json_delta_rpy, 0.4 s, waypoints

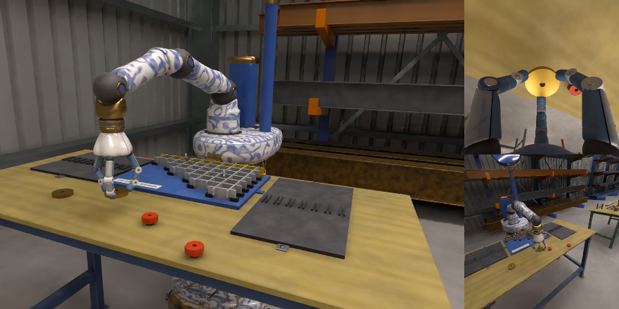R 701 -15 924, 0 0 -100, 1 100 0, 50, tips 0 -32 146, 29 17 146, -29 16 146. Base. Camera 1304 543 1207, -90 -36 -23, -38 93 3

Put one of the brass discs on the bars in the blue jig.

{"arm": {"position": {"x": -129.2, "y": 66.8, "z": 32.8}, "rotation": {"roll": 0.0, "pitch": 0.2, "yaw": 0.0}, "grip": 0.25, "thumb": {"thumb_x": 0.0, "thumb_y": 10.5, "thumb_z": -3.5}, "index": {"index_x": -13.3, "index_y": -8.4, "index_z": -4.7}, "middle": {"middle_x": 14.0, "middle_y": -6.0, "middle_z": -4.0}}, "base": {"forward": -0.2, "left": 0.3, "turn_left": 0.0}}
